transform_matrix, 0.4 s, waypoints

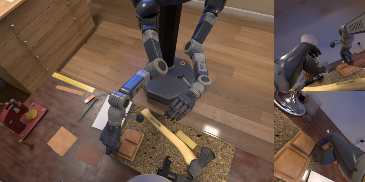R 649 -578 807, 5 -12 -99, 78 -61 11, 34, tips 15 23 124, 23 72 125, 6 73 124, -9 40 61, -20 39 55. L 629 -314 912, 35 -84 -42, -31 32 -89, 46, tips 15 -16 124, 21 -77 125, 4 -77 126, -12 -78 122, -28 -80 109. Camera 907 -488 1633, -52 10 -85, 30 95 -8
right matrix: 0.618 0.784 0.050 0.649 0.784 -0.610 -0.117 -0.578 -0.061 0.112 -0.992 0.807; gripper: 0.034; thumb: 0.015 0.023 0.124; index: 0.023 0.072 0.125; middle: 0.006 0.073 0.124; ring: -0.009 0.040 0.061; little: -0.020 0.039 0.055
left matrix: -0.883 -0.312 0.350 0.629 -0.445 0.320 -0.837 -0.314 0.149 -0.895 -0.422 0.912; gripper: 0.046; thumb: 0.015 -0.016 0.124; index: 0.021 -0.077 0.125; middle: 0.004 -0.077 0.126; ring: -0.012 -0.078 0.122; little: -0.028 -0.080 0.109

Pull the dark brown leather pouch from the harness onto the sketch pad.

right matrix: 0.630 0.732 0.259 0.639 0.774 -0.570 -0.275 -0.570 -0.054 0.374 -0.926 0.833; gripper: 0.019; thumb: 0.016 0.036 0.122; index: 0.023 0.066 0.124; middle: 0.006 0.065 0.123; ring: -0.009 0.041 0.057; little: -0.021 0.040 0.052
left matrix: -0.795 -0.561 0.231 0.615 -0.452 0.294 -0.842 -0.317 0.404 -0.774 -0.487 0.930; index: 0.021 -0.078 0.125; little: -0.027 -0.080 0.110
